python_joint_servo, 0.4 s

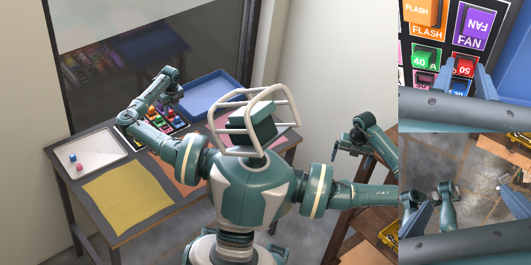R joints 94 79 -73 127 -77 105 -129, 327 -321 153, 0 0 -100, -1 -100 0, 110. L joints 69 66 -62 83 80 -96 69, 481 448 47, 1 0 -100, 81 -59 1, 33. Torso joints 249. Base. Camera -1021 -112 1493, 69 19 -70, 30 -95 3
right.servo_j([1.639, 1.378, -1.280, 2.218, -1.337, 1.841, -2.259])
right.gripper.move(0.110)
left.servo_j([1.199, 1.153, -1.087, 1.457, 1.404, -1.683, 1.198])
left.gripper.move(0.033)
torso.move(0.249)
base.move(0.000, 0.000, 0.000)

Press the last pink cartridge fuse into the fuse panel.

right.servo_j([1.638, 1.379, -1.280, 2.218, -1.337, 1.840, -2.259])
left.servo_j([1.217, 1.152, -1.078, 1.457, 1.408, -1.710, 1.199])
left.gripper.move(0.035)
